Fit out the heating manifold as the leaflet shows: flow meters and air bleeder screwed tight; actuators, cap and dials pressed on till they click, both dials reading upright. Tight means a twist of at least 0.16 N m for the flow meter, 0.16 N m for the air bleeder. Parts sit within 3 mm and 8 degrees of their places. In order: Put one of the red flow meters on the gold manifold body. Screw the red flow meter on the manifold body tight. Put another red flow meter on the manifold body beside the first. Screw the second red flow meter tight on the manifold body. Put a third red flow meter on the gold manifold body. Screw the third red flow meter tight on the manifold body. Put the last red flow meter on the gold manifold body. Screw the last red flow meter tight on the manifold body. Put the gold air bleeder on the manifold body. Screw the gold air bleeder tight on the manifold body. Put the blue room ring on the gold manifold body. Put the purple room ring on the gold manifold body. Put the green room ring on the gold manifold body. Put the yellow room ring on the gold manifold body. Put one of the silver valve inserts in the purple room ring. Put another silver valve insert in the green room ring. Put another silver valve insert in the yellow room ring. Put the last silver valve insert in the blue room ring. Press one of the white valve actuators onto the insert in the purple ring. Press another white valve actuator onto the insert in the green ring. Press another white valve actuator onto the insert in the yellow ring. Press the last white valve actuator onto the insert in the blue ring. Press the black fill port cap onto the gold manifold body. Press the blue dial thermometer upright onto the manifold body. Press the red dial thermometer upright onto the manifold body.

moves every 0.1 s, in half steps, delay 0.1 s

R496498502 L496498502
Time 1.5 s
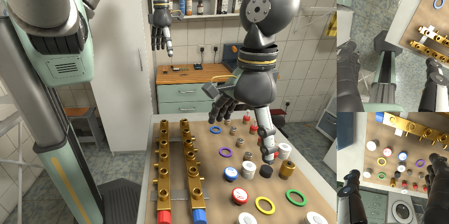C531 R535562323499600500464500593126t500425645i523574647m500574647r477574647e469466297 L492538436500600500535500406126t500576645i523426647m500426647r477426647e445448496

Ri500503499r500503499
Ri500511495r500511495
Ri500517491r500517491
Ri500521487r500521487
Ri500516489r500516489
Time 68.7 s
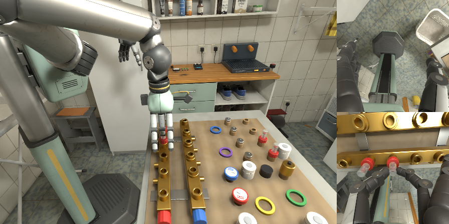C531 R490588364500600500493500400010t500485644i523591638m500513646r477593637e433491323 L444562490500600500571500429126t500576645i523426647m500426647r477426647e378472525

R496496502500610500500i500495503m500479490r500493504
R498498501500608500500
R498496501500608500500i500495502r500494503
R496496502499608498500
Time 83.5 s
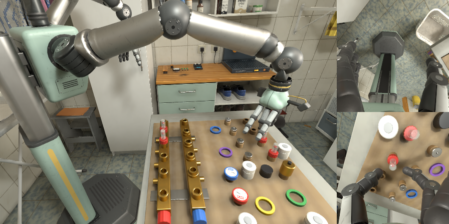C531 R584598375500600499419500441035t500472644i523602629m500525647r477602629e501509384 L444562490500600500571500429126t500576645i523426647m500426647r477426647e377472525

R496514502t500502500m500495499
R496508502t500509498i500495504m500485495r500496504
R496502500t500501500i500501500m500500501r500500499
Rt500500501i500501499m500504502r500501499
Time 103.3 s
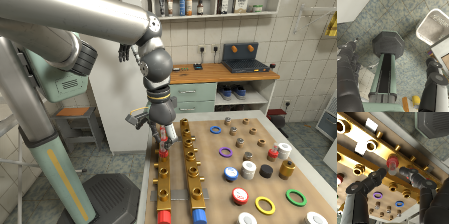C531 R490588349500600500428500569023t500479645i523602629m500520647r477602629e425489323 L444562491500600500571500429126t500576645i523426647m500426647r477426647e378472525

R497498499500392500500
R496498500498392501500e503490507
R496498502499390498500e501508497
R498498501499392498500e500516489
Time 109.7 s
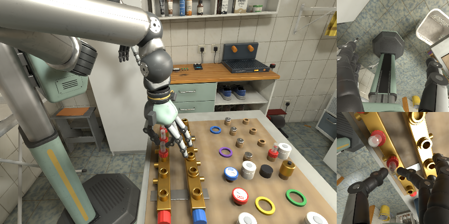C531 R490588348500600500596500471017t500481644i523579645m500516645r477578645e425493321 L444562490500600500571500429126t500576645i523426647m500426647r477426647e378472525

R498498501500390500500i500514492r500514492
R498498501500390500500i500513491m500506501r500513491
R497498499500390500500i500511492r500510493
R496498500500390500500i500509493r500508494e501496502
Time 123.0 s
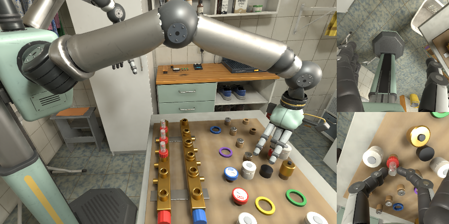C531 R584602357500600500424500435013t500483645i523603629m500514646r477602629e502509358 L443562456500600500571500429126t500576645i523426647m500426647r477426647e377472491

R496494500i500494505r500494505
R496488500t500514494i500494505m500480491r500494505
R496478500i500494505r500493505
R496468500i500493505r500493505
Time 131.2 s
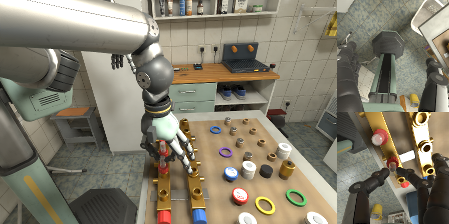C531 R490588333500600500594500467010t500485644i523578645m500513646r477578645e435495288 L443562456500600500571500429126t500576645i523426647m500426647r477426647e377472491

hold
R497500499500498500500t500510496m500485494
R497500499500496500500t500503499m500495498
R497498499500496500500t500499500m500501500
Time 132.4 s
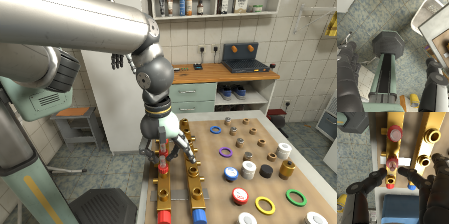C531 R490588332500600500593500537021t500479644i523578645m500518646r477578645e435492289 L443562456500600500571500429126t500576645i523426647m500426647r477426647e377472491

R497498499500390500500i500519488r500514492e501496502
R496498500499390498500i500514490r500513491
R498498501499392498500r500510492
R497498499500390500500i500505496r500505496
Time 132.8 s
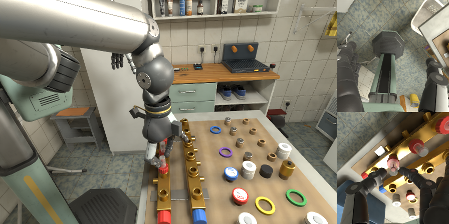C531 R490588332500600500545500589023t500479644i523597634m500519646r477595636e434491290 L443562456500600500571500429126t500576645i523426647m500426647r477426647e377472491

R498498501500392500500r500504497
R496498502499392498500r500504496
R496498500499390498500i500501499r500504496
R497498499500390500500
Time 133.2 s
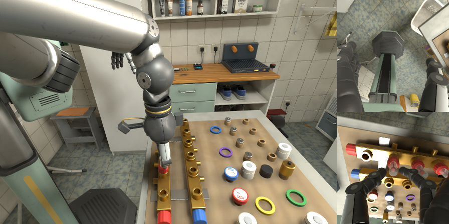C531 R490588332500600500466500594023t500479644i523602629m500519646r477599632e434489291 L443562457500600500571500429126t500576645i523426647m500426647r477426647e377472491

R497498499500392500500r500502498e506496504
R497498499499392498500e504520489
R496498502499392498500e503522488
R496498502500390500500r500503498
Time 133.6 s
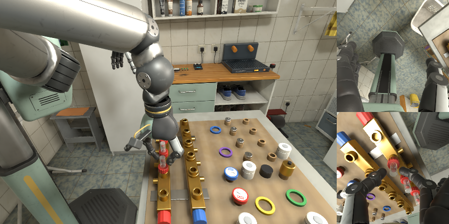C531 R490588332500600500408500539023t500479644i523603629m500519646r477598634e434489291 L443562457500600500571500429126t500576645i523426647m500426647r477426647e377472491

R497498499498390501500
R497498499499390498500r500504496
R496498502499392498500r500504497
R496498502500390500500e503496503
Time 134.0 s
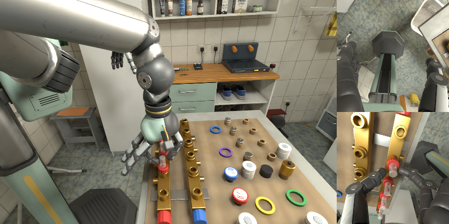C531 R490588332500600500409500459023t500479644i523603629m500519646r477600632e434488291 L443562457500600500571500429126t500576645i523426647m500426647r477426647e377472491

R497498499500392500500e506520489
R497498499500392500500e504524485
R497498499499392498500
R498498501499390498500
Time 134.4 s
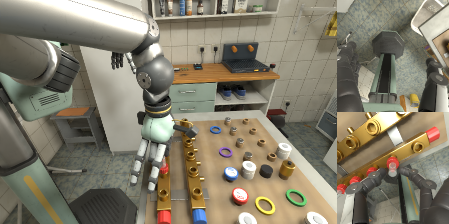C531 R490588332500600500467500405023t500479644i523603629m500519646r477602629e435490290 L443562456500600500571500429126t500576645i523426647m500426647r477426647e377472491

R496498502500390500500
R494496502500390500500
R494496502500398500500
R496498500500438500500
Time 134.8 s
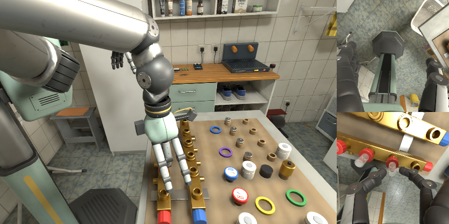C531 R490588333500600500548500412023t500479644i523603629m500519646r477602629e434488292 L443562457500600500571500429126t500576645i523426647m500426647r477426647e377472491

R497498499500478500500
hold
hold
Rt500501500m500499500
Rt500504500m500496500
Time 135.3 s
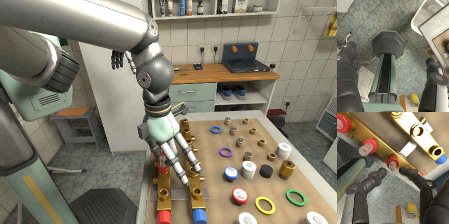C531 R490588333499600500570500429023t500479644i523603629m500519646r477602629e434486292 L443562456500600500571500429126t500576645i523426647m500426647r477426647e377472491

R498498501500504500500
R498498501500506500500t500504500m500496500
R497498499500508500500t500504500m500496500
R496498500499518498500t500499500m500499500
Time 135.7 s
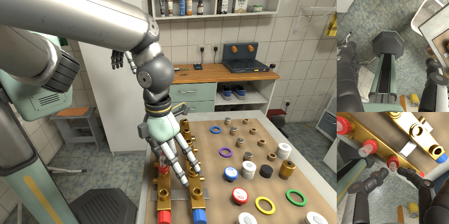C531 R490588333499600500568500427015t500483644i523603629m500515646r477602629e435486292 L443562456500600500571500429126t500576645i523426647m500426647r477426647e377472491

R496498500499554498500t500505499i500498502m500491497r500498502e501512493
R496498500502590499500t500510496i500495504m500484493r500494505
R497500499503606501500t500514494i500494505m500479490
R498498501500608500500i500494505r500494505
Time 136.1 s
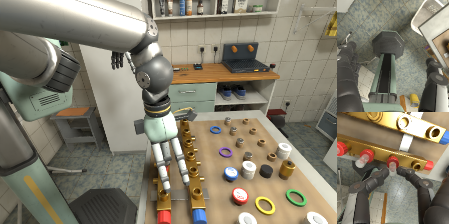C531 R490588333500600500526500403011t500484644i523600631m500513646r477599632e434488291 L443562456500600500571500429126t500576645i523426647m500426647r477426647e377472491

R496498502500608500500t500513495i500494505m500480491r500494505
R496498502500608500500i500493505r500493505
R497496499500608500500i500493504r500493505
R498496501500610500500i500493504e506514493
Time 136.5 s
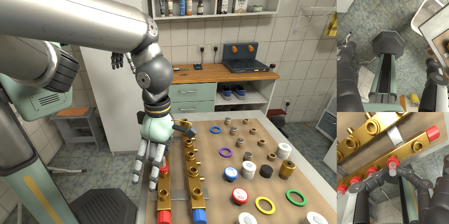C531 R490588333500600500447500415010t500485644i523592637m500513646r477591638e435490290 L443562456500600500571500429126t500576645i523426647m500426647r477426647e377472491

R498498501500608500500i500493504r500495503
R497498499500608500500i500493504r500497502
R497496499500610500500i500493504
R497498499500610500500i500494503r500498501
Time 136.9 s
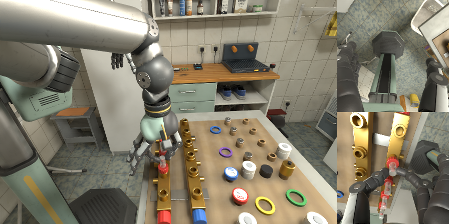C531 R490588333500600500402500481010t500485644i523584642m500513646r477587641e435492289 L443562456500600500571500429126t500576645i523426647m500426647r477426647e377472491

R497498499502608499500i500495503r500499500
R497496499502608499500
R497496499500608500500i500498501r500498501
R498498501500608500500r500496502e505490507
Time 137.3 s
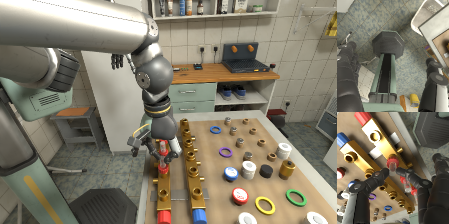C531 R490588333500600500419500559010t500485644i523578645m500513646r477585642e435494288 L443562456500600500571500429126t500576645i523426647m500426647r477426647e377472491

R498496501500610500500
R496496500500608500500
R497498499500610500500r500497501
R497496499500610500500
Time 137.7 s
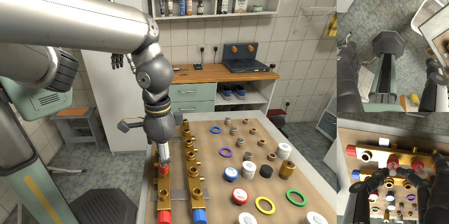C531 R490588333500600500487500599010t500485644i523577645m500513646r477582644e435493288 L443562457500600500571500429126t500576645i523426647m500426647r477426647e377472491

R496496500500610500500r500497501
R496496500502610499500
R497496499502608499500
R497496499500610500500e501484508
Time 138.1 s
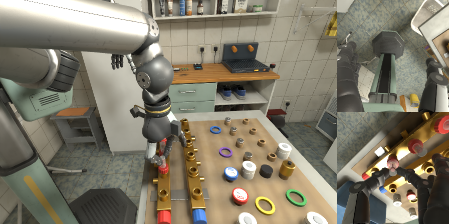C531 R490588333500600500564500576010t500485644i523578645m500513646r477578645e435495288 L443562456500600500571500429126t500576645i523426647m500426647r477426647e377472491

R496496500500608500500e501478513
R496496502500610500500
R497496499500610500500
R497496499500602500500
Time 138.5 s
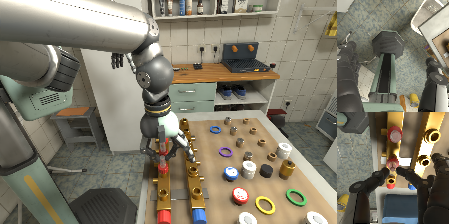C531 R490588333500600500600500505010t500485644i523578645m500513646r477578645e435493289 L443562457500600500571500429126t500576645i523426647m500426647r477426647e377472491

R496496500500566500500
hold
hold
hold
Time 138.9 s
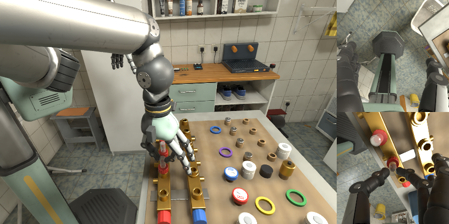C531 R490588333500600500594500467010t500485644i523578645m500513646r477578645e436494288 L443562456500600500571500429126t500576645i523426647m500426647r477426647e377472491

hold
Rt500510496m500484493
Rt500503499m500495498
R496496500500496500500t500499500m500501500
R497496499500494500500
R497498499500492500500t500499500
R498498501500482500500t500499500m500500499
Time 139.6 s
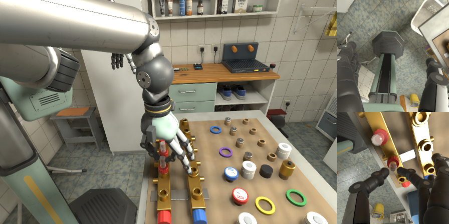C531 R490588333500600500595500470014t500483645i523578645m500515646r477578645e435493288 L443562457500600500571500429126t500576645i523426647m500426647r477426647e377472491

R498498501500446500500t500497500m500502500
R496498502502410499500t500496500m500504500
R496498500501394497500m500503500
R496498500499392498500i500510495m500503500r500510495
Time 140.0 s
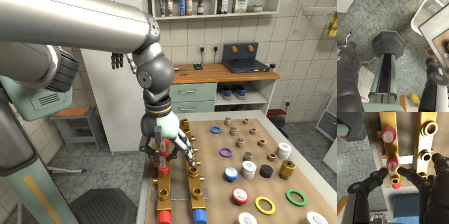C531 R490588333500600500600500508018t500481645i523578645m500517646r477578645e435492289 L443562456500600500571500429126t500576645i523426647m500426647r477426647e377472491

R497498499500392500500i500516491r500516491
R497498499500392500500t500499500i500519488r500516490
R497498499499390498500i500513491r500513491
R498498501499392498500i500510492r500510493
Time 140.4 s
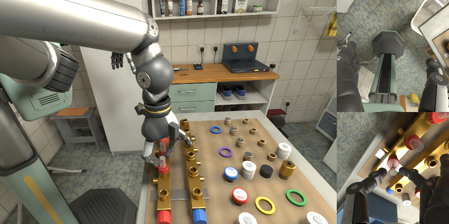C531 R490588332500600500562500578022t500479645i523592638m500519646r477592638e435490290 L443562456500600500571500429126t500576645i523426647m500426647r477426647e377472491

R496498502498392501500i500506495r500507495e506496504
R496498500498392501500r500504497
R497498499500390500500i500502498
R497498499500392500500
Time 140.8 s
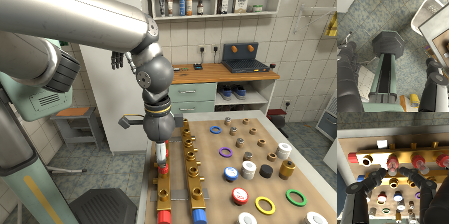C531 R490588333500600500485500599023t500479645i523601630m500520646r477602630e435488291 L443562456500600500571500429126t500576645i523426647m500426647r477426647e377472491

R496498502500392500500e505514491
R496498502499392498500e503524486
R497498499499392498500i500501500
R497498499500390500500
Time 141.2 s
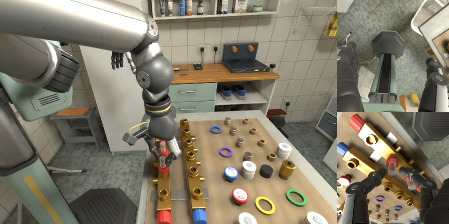C531 R490588333500600500418500557023t500479645i523602629m500520646r477602630e435490290 L443562457500600500571500429126t500576645i523426647m500426647r477426647e377472491

R498498501500392500500
R498498501500390500500
R497498499499390498500
R496498500499390498500e501510493
